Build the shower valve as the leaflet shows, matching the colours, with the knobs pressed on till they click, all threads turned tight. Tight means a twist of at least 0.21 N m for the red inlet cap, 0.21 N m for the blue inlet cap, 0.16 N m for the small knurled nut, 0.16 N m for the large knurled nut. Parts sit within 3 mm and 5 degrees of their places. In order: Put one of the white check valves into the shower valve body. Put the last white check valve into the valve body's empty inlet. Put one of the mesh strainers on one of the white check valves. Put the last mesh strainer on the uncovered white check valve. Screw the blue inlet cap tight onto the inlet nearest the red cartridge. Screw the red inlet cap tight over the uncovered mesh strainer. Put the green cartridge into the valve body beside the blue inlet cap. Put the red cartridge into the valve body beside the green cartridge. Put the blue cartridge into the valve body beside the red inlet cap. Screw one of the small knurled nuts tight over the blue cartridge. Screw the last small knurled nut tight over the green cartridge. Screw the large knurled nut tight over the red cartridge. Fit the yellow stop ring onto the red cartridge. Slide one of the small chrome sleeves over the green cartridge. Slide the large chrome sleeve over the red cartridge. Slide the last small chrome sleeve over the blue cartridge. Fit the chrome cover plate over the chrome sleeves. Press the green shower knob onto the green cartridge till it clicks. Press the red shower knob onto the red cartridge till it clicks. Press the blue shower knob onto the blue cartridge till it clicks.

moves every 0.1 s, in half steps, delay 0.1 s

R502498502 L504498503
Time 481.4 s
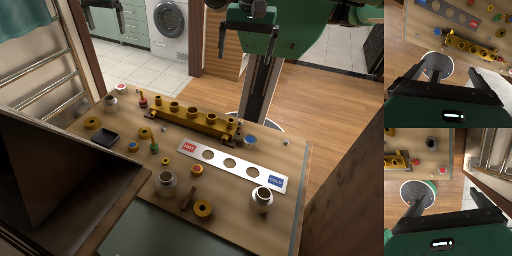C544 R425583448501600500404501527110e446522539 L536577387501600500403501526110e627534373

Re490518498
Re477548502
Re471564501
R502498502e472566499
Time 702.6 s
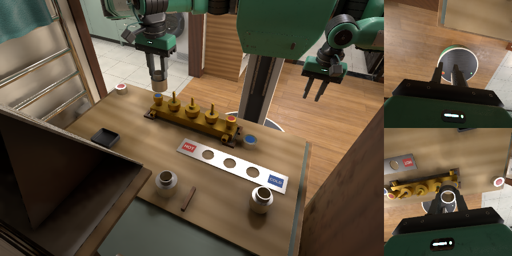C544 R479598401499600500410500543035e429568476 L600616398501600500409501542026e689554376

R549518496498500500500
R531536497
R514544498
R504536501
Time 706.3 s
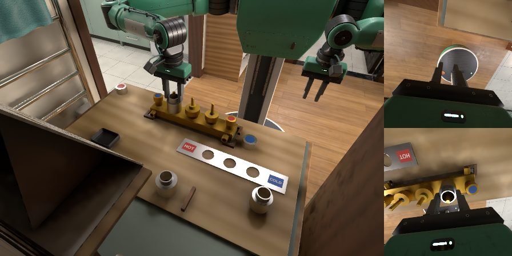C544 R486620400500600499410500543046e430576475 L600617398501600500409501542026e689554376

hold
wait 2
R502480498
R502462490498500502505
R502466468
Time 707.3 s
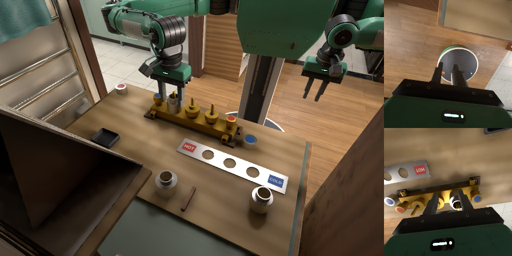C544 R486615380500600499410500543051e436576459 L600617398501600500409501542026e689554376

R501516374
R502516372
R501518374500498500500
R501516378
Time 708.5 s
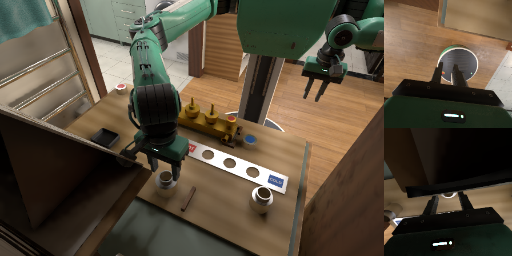C544 R486623327500600501409499543051e468574419 L600617398501600500409501542026e689554376

hold
hold
R502514502
R502528502
R502528502
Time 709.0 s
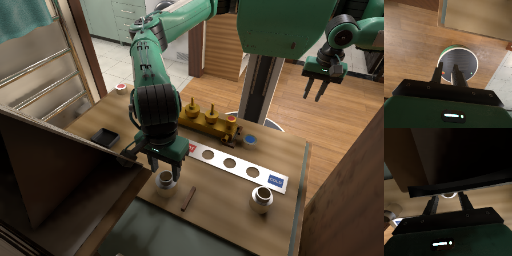C544 R486625327499600500409499543051e468576419 L600617398501600500409501542026e689554376

R499518504
R499508504
hold
hold
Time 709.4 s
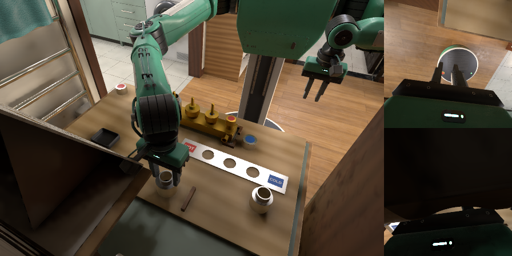C544 R486629327500600500409499543051e468577420 L600617398501600500409501542026e689554376

R502498502500500500476
hold
R500498502
hold
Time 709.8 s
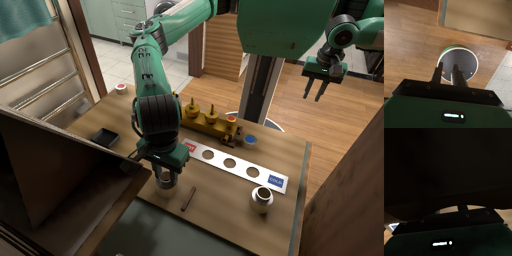C544 R486629327500600501409499542035e468577420 L600617398501600500409501542026e689554376

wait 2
R503482509
R505462519
R512448549
R519444580e444484543
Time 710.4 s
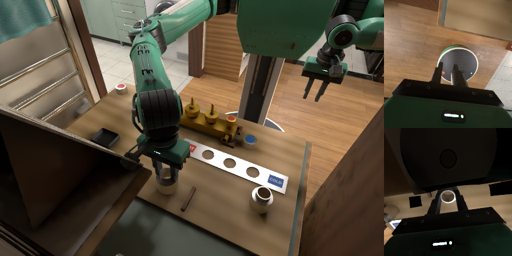C544 R487624330499600500410499543035e463576423 L600617398501600500409501542026e689554376

R523444601e435484558
R526444610
R527444612
R529446615
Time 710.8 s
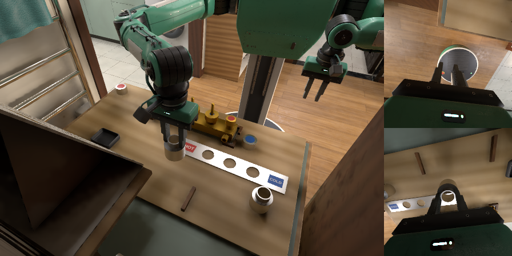C544 R492612352499600499410499543035e449573437 L600616398501600500409501542026e689554376

R529446613e458476554
R529448613e460456554
R526456606e467464547
R524468596e474484542
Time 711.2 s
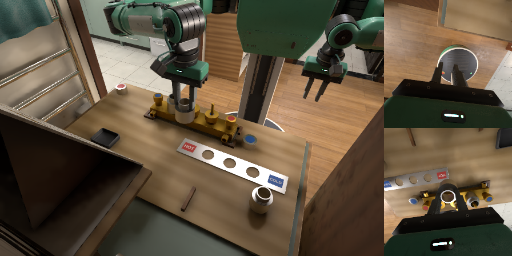C544 R498601376499600499410499543035e440566449 L600617398501600500409501542026e689554376

R519488576500500500500
R514512559
R510536538
R507548519
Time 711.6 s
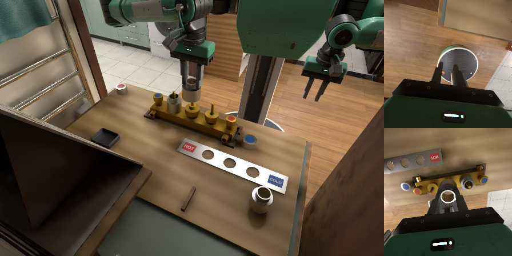C544 R502600391499600499410500543035e436567456 L600616398501600500409501542026e689554376

R503540507
R502524502
R502510502
hold
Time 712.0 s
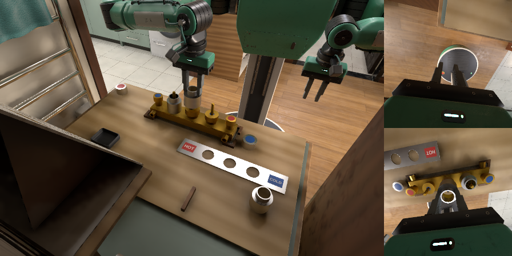C544 R502608392499600499410500543035e436570457 L600617398501600500409501542026e689554376

R502498502
hold
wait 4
R502510500
R502518500
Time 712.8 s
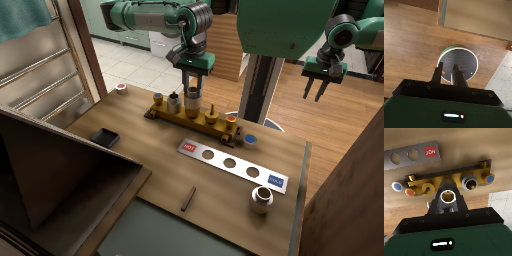C544 R502609393499600499410500543035e436570457 L600617398501600500409501542026e689554376

R500516502
R500510502
R502508502
R502506502
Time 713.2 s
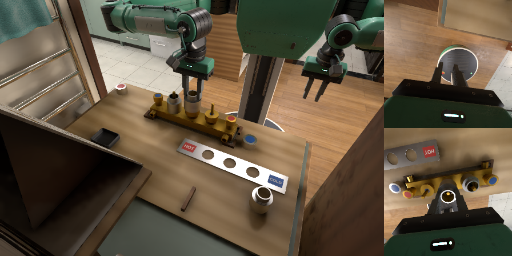C544 R502612392499600499410500543035e436572458 L600617398501600500409501542026e689554376

hold
hold
hold
R500516500
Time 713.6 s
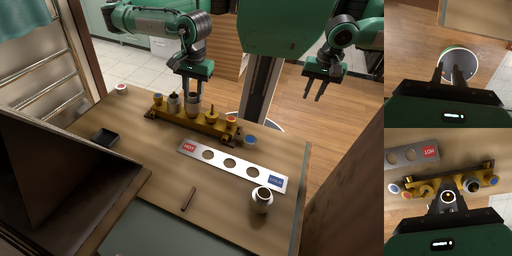C544 R502613393499600499410500543035e436572458 L600617398501600500409501542026e689554376

R500532500
R502532502
R502522502500500498511
R502512502
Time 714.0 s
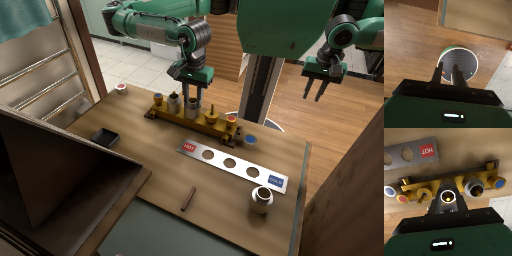C544 R502620392500600499410500543043e436575459 L600617398501600500409501542026e689554376

hold
hold
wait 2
R500480500
R502460498500500502505
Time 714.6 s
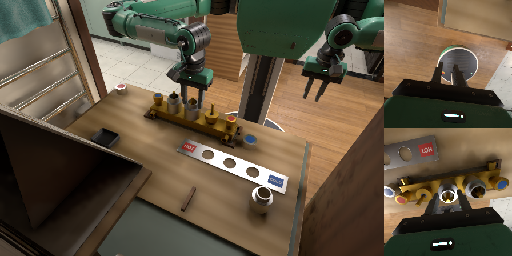C544 R502620392500600500410500543046e436575459 L600617398501600500409501542026e689554376

R508450489e508476479
R517450474500500500500e516474464
R531468451
R545490429
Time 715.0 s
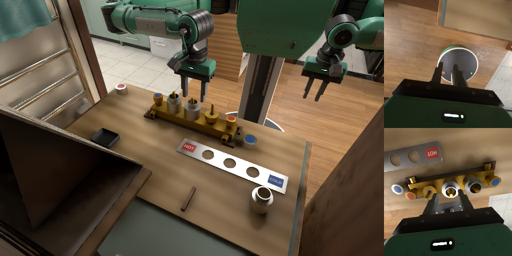C544 R504610388499600499410500543051e440570451 L600616398501600500409501542026e689554376

R554508412
R558516400
R561520397
R562520397
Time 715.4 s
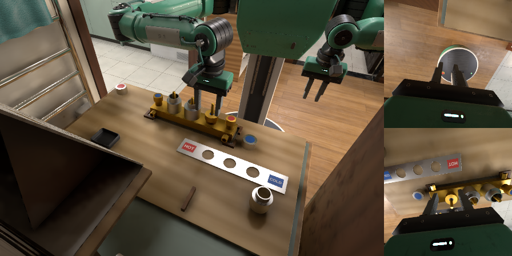C544 R516612367499600500410499543051e454572431 L600617398501600500409501542026e689554376

R561520397498500500500e584500423
R561522397e592498427
R561522397498500500500e599502432
R561520397e609500436
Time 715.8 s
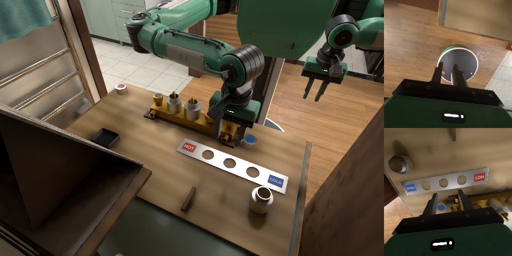C544 R530617344499600501410499543051e474572415 L600617398501600500409501542026e689554376

R555518404
R549516415498500500500
R539514430
R530510446
